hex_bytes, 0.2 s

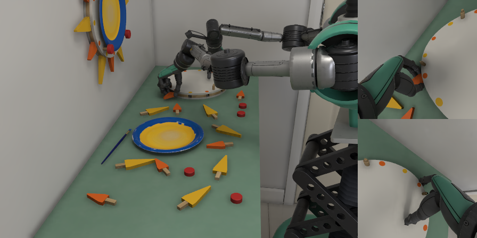R 129 568 1511, -5 98 -18, 28 18 94, 96, tips 16 -12 123, 23 110 123, 7 106 126, -10 40 66, -21 39 60. L -44 581 1348, 0 100 -1, 86 0 -51, 22, tips 14 -28 124, 24 -66 125, 5 -65 125, -10 -43 56, -22 -42 51. Base. Camera 603, -1 46 89, 100 3 0

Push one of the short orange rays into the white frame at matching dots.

8008008008008008000FA80080080080D80380580080080080080080080080080083F80B80A800800800EC98008008008008008007FC7F280B800800800800800800800800800
